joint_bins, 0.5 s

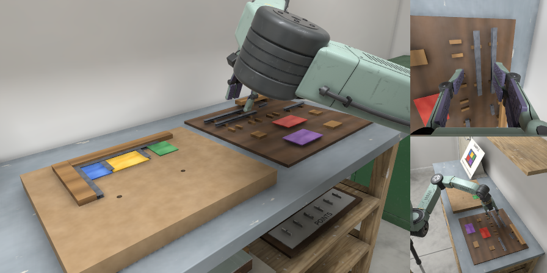R joints -60 109 76 110 85 84 -141, 750 14 83, 36 1 -93, 93 -4 36, 54. Torso joints 597. Base. Camera 174 593 313, 73 -57 -39, -62 -78 -3

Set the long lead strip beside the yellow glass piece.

131 128 128 126 126 128 120 115 128 128 128 128
